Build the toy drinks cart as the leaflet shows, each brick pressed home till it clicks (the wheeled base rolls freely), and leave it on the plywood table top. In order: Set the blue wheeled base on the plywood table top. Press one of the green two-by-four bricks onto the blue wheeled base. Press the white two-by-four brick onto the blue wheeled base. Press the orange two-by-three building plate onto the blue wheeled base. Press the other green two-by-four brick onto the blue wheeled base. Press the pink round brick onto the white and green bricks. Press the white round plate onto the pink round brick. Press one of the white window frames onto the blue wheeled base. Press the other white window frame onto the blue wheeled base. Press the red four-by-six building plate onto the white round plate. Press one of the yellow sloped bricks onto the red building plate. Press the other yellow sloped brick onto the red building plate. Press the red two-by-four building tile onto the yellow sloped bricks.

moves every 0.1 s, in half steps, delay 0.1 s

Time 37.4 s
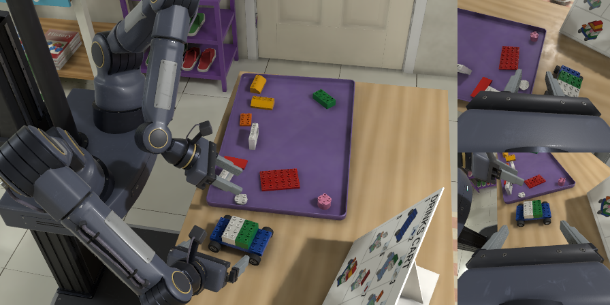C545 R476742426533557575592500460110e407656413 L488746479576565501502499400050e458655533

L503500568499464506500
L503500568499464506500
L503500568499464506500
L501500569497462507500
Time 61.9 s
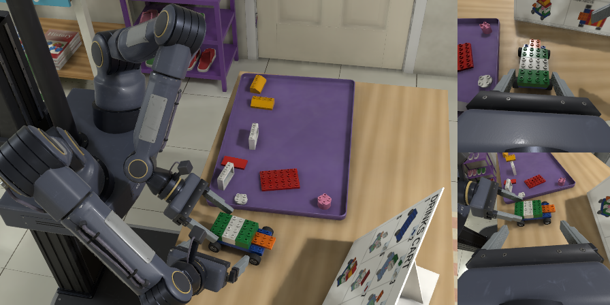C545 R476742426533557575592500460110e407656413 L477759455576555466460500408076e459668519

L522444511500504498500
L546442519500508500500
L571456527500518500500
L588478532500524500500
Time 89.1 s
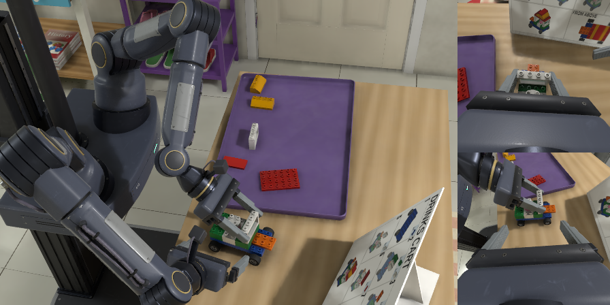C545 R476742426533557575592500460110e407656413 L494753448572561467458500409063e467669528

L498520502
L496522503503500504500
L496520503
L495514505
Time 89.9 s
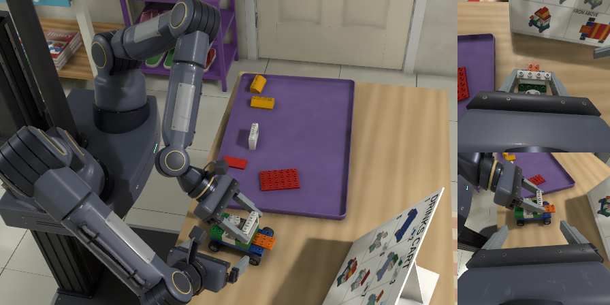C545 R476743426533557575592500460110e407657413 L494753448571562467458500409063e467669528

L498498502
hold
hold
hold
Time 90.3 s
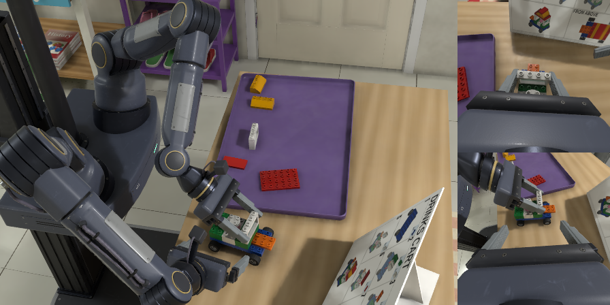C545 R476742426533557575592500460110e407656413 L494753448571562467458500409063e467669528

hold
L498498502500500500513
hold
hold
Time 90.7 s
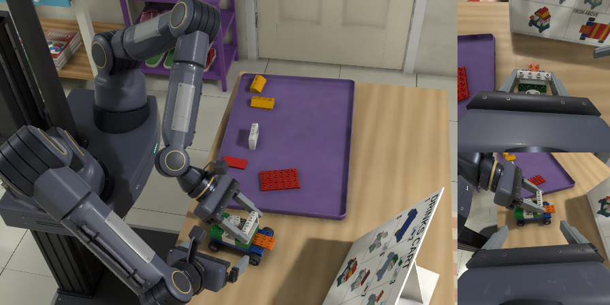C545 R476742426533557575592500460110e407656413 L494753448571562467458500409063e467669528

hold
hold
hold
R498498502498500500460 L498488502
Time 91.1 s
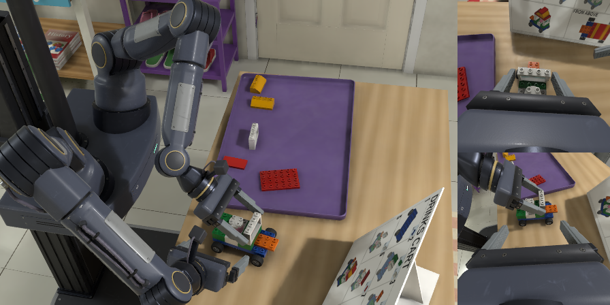C545 R476742426533557575592500460110e407656413 L494753448571562467458500409076e467669528

R498498502498500500460 L498468502
R498498502500500500460 L498446512500500500506
L499432529
R498498502500500500460 L503438554500496500500
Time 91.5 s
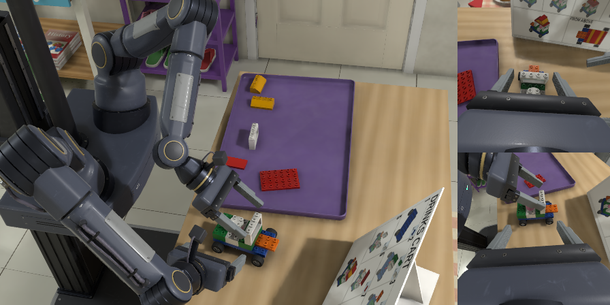C545 R476742426533557575592500460089e407656413 L494745449571562467458500409082e466665531

R499498504500500500460 L502464585500494500500
R498498502500500500460 L503488605500492500500
R498498502500500500460 L504498609500492500500
R498498502500500500460 L505504613500490500500
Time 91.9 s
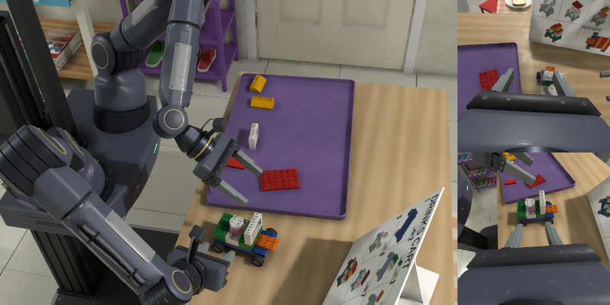C545 R476742426532557575592500460040e407656413 L495738468573562470462500407082e465655545

R498498502500500500467 L504508611500490500500
L504512611500490502500
L502514609500490502500
L502516609502490500500
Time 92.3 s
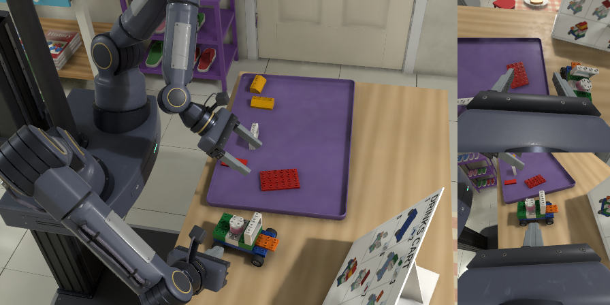C545 R476742426532557575592501460000e407656413 L496740491574562475469499405082e463650560

L504520609502490500500e496494560
L504524609500490500500
L504526607500490502500
L503532601500492502500
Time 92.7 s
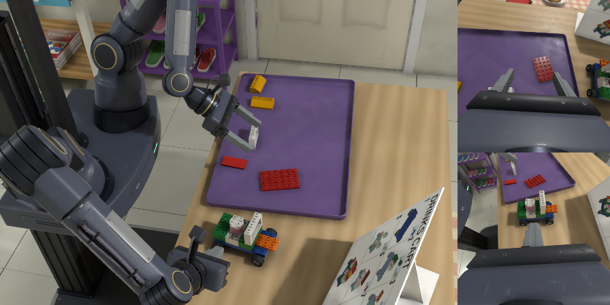C545 R476742426532557575592501460000e407656413 L497745515576562480475499403082e461648573

L502540597500492500500
L500542575500494500500
L500538547502496500500
L500528526
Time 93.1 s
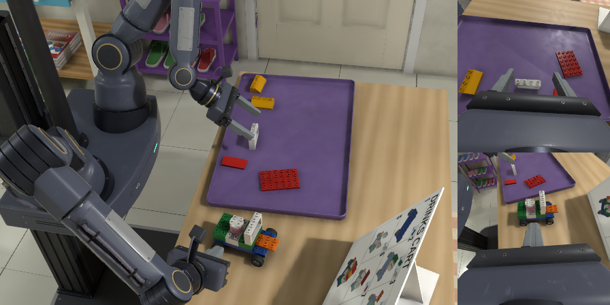C545 R476742426532557575592501460000e407656413 L498753533576563484480499402082e463650583

L498514511500498500500
hold
hold
hold
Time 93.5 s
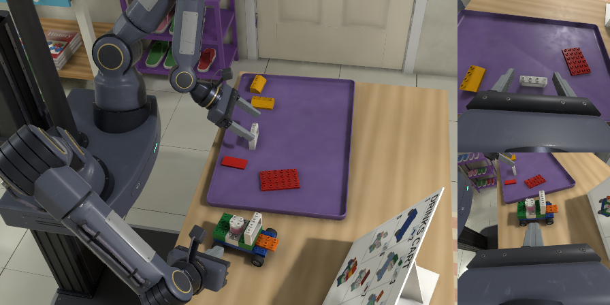C545 R476742426532557575592501460000e407656413 L498756535576563485481500402082e467653583

hold
hold
L500500500
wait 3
L500516502
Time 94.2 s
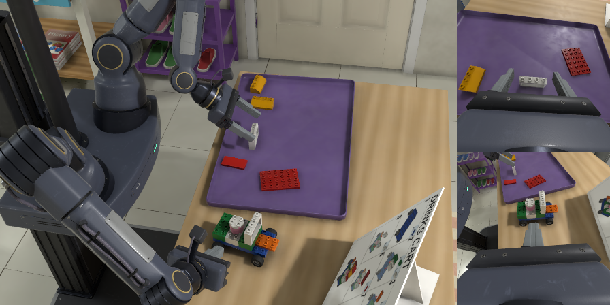C545 R476742426532557575592501460000e407656413 L498756534576563485481500402082e467654583

L502534500
L502540500500498500500
L500532502
L498518502
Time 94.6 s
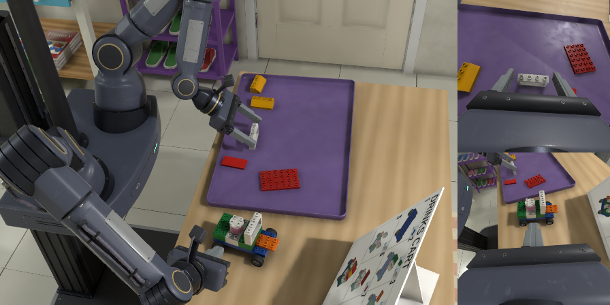C545 R476742426532557575592501460000e407656413 L499762534576563486482500402082e473660581

hold
hold
L498498502500500500460
L498498502500500500460
L498500500500500500460
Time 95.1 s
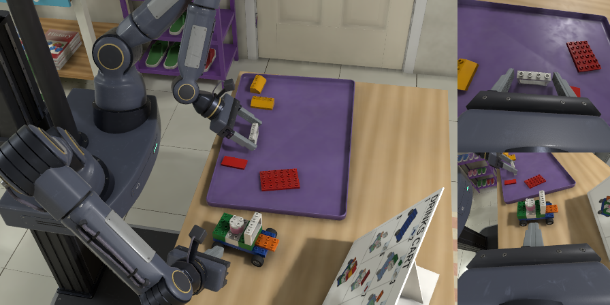C545 R476742426532557575592501460000e407656413 L499765534576563486482500402082e475663580

L498500500
L498498502500500500460
L498498502500500500460
L498496500500500500490
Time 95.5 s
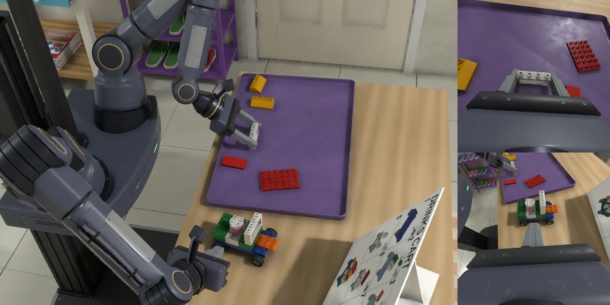C545 R476742426532557575592501460000e407656413 L499765534576563486482500402063e475662580

L498478498500500500490
L497458492500502500490
L490446467500504500500
L482444438500506500500
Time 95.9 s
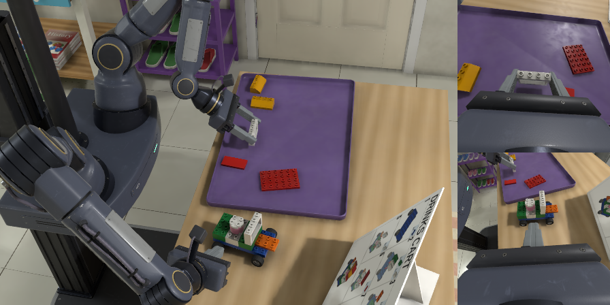C545 R476742426532557575592501460000e407656413 L498759533576563486481500402063e471658581

L476452415500508500500
R502500502 L474464405500508500500
R517502503 L473474399500510498500
R537504506 L471478397498512500500
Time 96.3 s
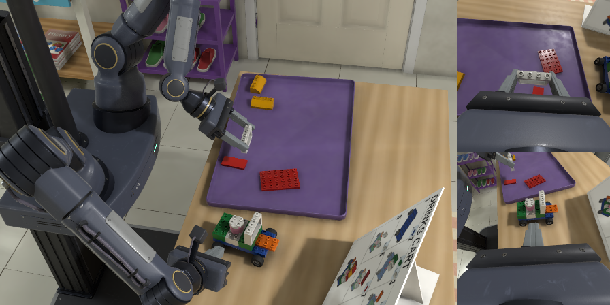C545 R477743426532557575592501460000e408657413 L493750514575563481476500403063e465651572

R562508510500502498500 L471482397498510500500
R576512518 L471486399500510500500
R576520532500502500500e545534492 L470488395500510500500
R564530546498502500500 L471490397498510498500
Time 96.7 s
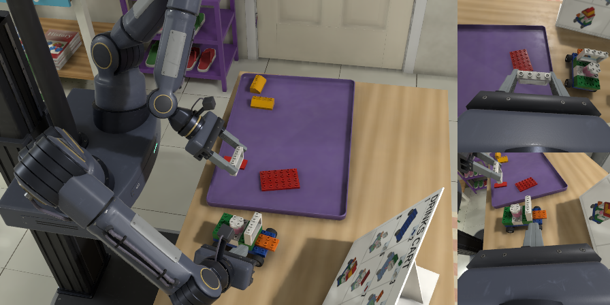C545 R491745429533557575591500460000e415661411 L487746491573563476468500405063e465652557

R542534558 L469494398498510498500
R527534564 L468498396500510500500
R515530554 L471502401500510500500
R509522539 L475508409498510500500
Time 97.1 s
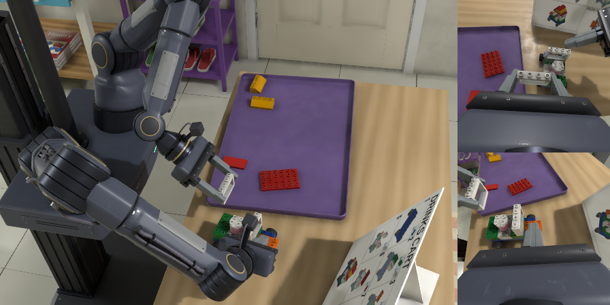C545 R500753441533557575591500459000e423666411 L481746468572563471462500408063e464657541

R503510520 L482516438
L488522463
L496514487
R498496502 L498504498
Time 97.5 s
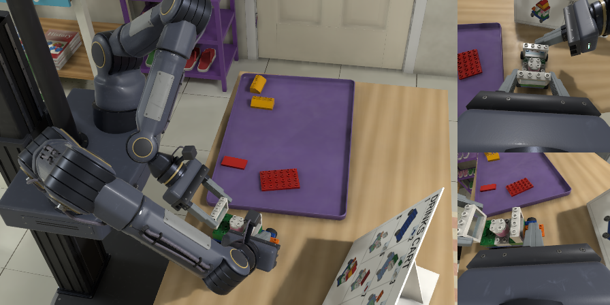C545 R501755444534557575591500459000e425668412 L477750455571563468459500409063e463662529

L498498502
hold
R498500502 L500500502
R498504502 L502504502
R498508502 L505508503502500500500
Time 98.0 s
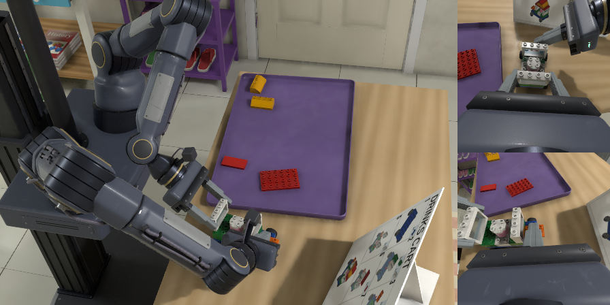C545 R501755444534558575591500459000e425668412 L477750455571563468459500409063e463663529

R500510500 L503506504
R500510500
R498508502 L498502502
R498504502 L498504502
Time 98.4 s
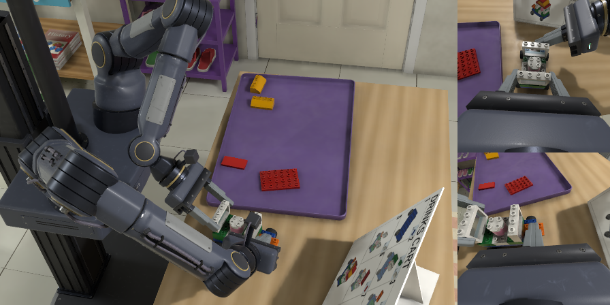C545 R501757444534557575591500459000e426669411 L478751455571563468459500409063e463664528

L498506502
R498500502 L498506502
L498504502
hold
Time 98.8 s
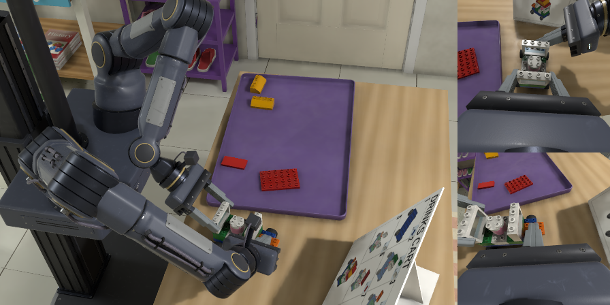C545 R501758444534557575591500459000e426670411 L478752455571563468459500409063e463665527

hold
R498504502 L498512502
R498506502 L498518502502500502500
R498506500500502502500 L498522502503500504500
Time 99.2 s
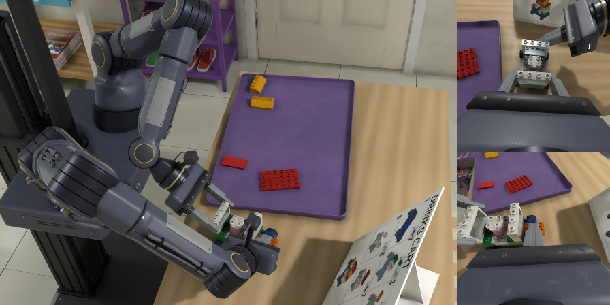C545 R501758444534557575591500459000e426670411 L478753455571563468459500409063e463665527

L498522502
hold
R498502500
R498500500 L496514503
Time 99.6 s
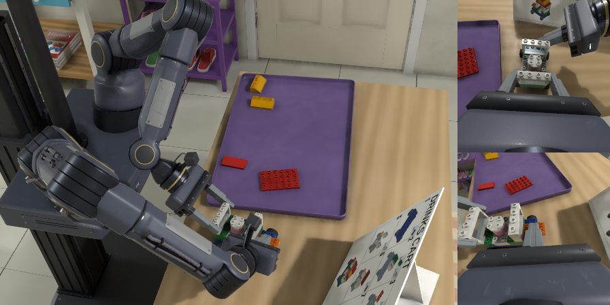C545 R501758444534557575591500458000e426670411 L478753455571563468459500409063e464665527

R498496502 L496508503502500502500
R498486502 L496502503
R498476502 L496500503
R498480502 L496498503
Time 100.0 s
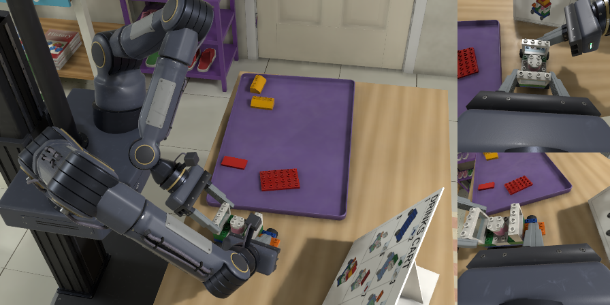C545 R501757444534557575591501458000e426669411 L478753455571563468459500409063e463665527

L496498503500502500500
hold
hold
R498498502
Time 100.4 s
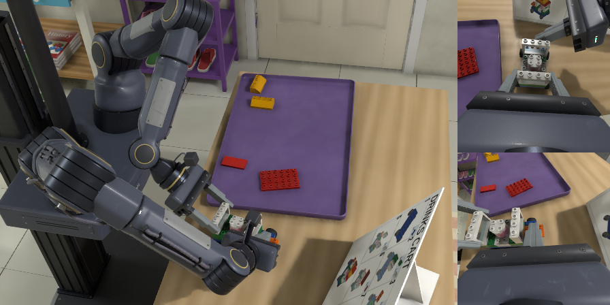C545 R501755444534557575591501458000e425668412 L478753455571563468458501409063e463665527

hold
L498498502500500500513
hold
hold
hold
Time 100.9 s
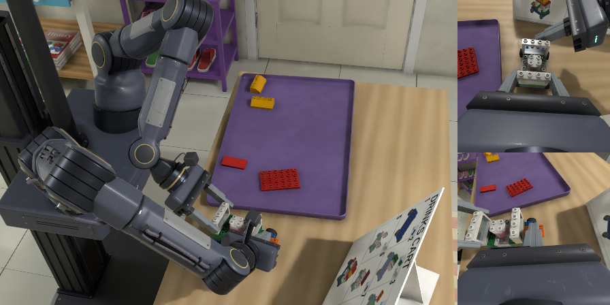C545 R501755444534557575591501458000e425667412 L478753455570563468458501409063e463665527

hold
hold
R498496500 L500496502
R494490487 L500482502
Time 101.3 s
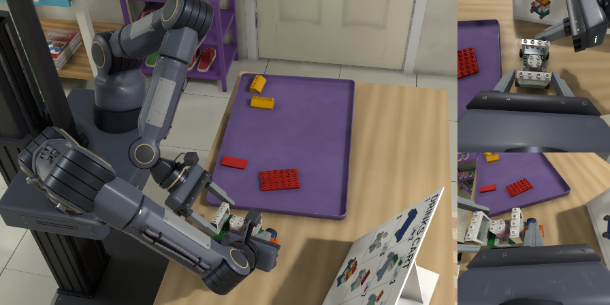C545 R501755444534557575591501458000e425667412 L478753455570563468458501409076e463665527

R487480470 L499462504500500500506
R479466449 L504440510500498498500
R471458438500500498500 L511430520500496498500
R454460445 L534448545498488500500e507474552
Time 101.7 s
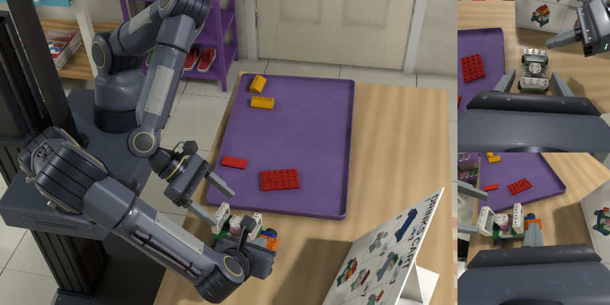C545 R498750435534557574591500458000e422666411 L479743456571563469459501409076e462660531

R438468458500498500500 L554476568498480498500
R427478476 L564498579500478498500
R423484488500496500500 L564508581499476496500
R436488494 L560516581499474496500
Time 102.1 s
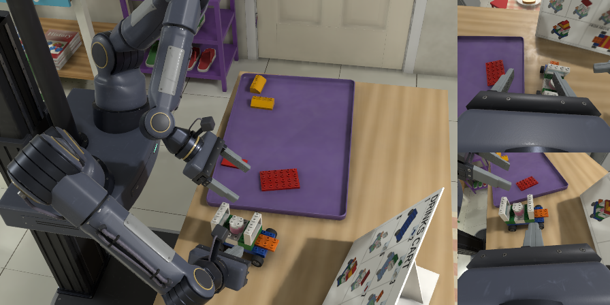C545 R484744427534557575591500459000e413660411 L491739470575562478472500404082e464656542

R455492495 L562522583499474496500
R478496500 L559528577500476498500
L557536576500476498500
R498498502 L550544567500478498500
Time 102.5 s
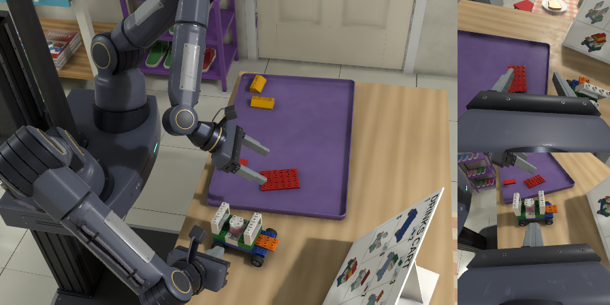C545 R476742426533557575592500460000e407656413 L505745487579560493491500400082e468657549

R498498502 L542548558499480496500
L527544540500486498500
L512536522500492498500
L504518510
